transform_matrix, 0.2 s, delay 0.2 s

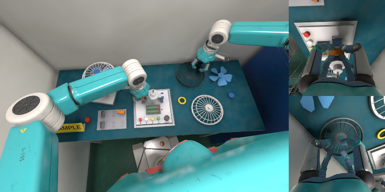R 484 -295 96, -1 1 -100, 0 100 1, 30, tips 0 -22 123, 21 0 123, 0 21 123, -21 0 123. L 406 40 101, -1 -11 -99, 86 50 -6, 21, tips 0 17 121, 16 0 121, 0 -17 122, -16 0 122. Base. Camera 168 91 694, 37 -9 -93, -29 -96 -2
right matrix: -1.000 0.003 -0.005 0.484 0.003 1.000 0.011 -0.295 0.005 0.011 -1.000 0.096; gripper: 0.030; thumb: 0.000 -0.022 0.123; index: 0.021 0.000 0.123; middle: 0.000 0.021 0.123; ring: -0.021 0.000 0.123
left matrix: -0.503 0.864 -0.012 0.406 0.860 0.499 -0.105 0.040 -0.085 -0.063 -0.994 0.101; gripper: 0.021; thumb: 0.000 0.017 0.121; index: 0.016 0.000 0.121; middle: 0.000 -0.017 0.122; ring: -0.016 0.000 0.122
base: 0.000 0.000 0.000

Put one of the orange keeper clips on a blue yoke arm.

right matrix: -1.000 0.004 -0.007 0.485 0.003 1.000 0.011 -0.295 0.007 0.011 -1.000 0.096
left matrix: -0.504 0.863 -0.017 0.404 0.860 0.500 -0.101 0.044 -0.079 -0.065 -0.995 0.083; gripper: 0.006; thumb: 0.000 -0.006 0.106; index: -0.018 0.000 0.095; middle: 0.000 0.017 0.096; ring: 0.018 -0.003 0.096
base: 0.000 0.000 0.001
